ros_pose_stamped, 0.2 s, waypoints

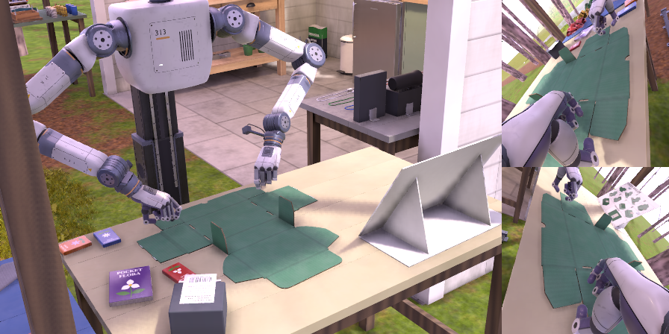R 365 -200 19, 5 8 -99, 52 85 10, 25, tips 16 20 106, 16 75 107, 6 44 74, -10 40 66, -22 39 60. L 340 167 20, 6 -8 -99, -63 77 -10, 24, tips 16 -19 106, 16 -74 107, 6 -43 75, -10 -40 66, -21 -39 60. Base. Camera 1866 -770 880, -79 46 -40, 52 85 -5
right_pose: {position: {x: 0.3652, y: -0.2000, z: 0.0194}, orientation: {x: 0.270, y: 0.962, z: 0.048, w: 0.015}}
right_gripper: {position: 0.0246}
right_thumb: {thumb_x: 0.0164, thumb_y: 0.0196, thumb_z: 0.1060}
right_index: {index_x: 0.0163, index_y: 0.0748, index_z: 0.1074}
right_middle: {middle_x: 0.0062, middle_y: 0.0437, middle_z: 0.0742}
right_ring: {ring_x: -0.0098, ring_y: 0.0401, ring_z: 0.0663}
right_little: {little_x: -0.0216, little_y: 0.0393, little_z: 0.0598}
left_pose: {position: {x: 0.3399, y: 0.1671, z: 0.0198}, orientation: {x: -0.334, y: 0.941, z: -0.049, w: 0.016}}
left_gripper: {position: 0.0243}
left_thumb: {thumb_x: 0.0162, thumb_y: -0.0195, thumb_z: 0.1061}
left_index: {index_x: 0.0164, index_y: -0.0744, index_z: 0.1073}
left_middle: {middle_x: 0.0059, middle_y: -0.0432, middle_z: 0.0747}
left_ring: {ring_x: -0.0100, ring_y: -0.0398, ring_z: 0.0659}
left_little: {little_x: -0.0211, little_y: -0.0392, little_z: 0.0595}
base: {forward: 0.0000, left: 0.0000, turn_left: 0.000}

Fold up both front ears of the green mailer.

right_pose: {position: {x: 0.3667, y: -0.2009, z: 0.0013}, orientation: {x: 0.270, y: 0.962, z: 0.048, w: 0.015}}
right_gripper: {position: 0.0260}
right_thumb: {thumb_x: 0.0163, thumb_y: 0.0196, thumb_z: 0.1059}
right_index: {index_x: 0.0160, index_y: 0.0748, index_z: 0.1073}
right_middle: {middle_x: 0.0062, middle_y: 0.0442, middle_z: 0.0740}
right_ring: {ring_x: -0.0106, ring_y: 0.0401, ring_z: 0.0664}
right_little: {little_x: -0.0213, little_y: 0.0393, little_z: 0.0600}
left_pose: {position: {x: 0.3400, y: 0.1664, z: 0.0019}, orientation: {x: -0.334, y: 0.941, z: -0.049, w: 0.016}}
left_gripper: {position: 0.0254}
left_thumb: {thumb_x: 0.0161, thumb_y: -0.0195, thumb_z: 0.1060}
left_index: {index_x: 0.0164, index_y: -0.0748, index_z: 0.1075}
left_middle: {middle_x: 0.0059, middle_y: -0.0432, middle_z: 0.0748}
left_ring: {ring_x: -0.0100, ring_y: -0.0400, ring_z: 0.0651}
left_little: {little_x: -0.0207, little_y: -0.0392, little_z: 0.0596}
base: {forward: 0.0001, left: -0.0005, turn_left: 0.000}
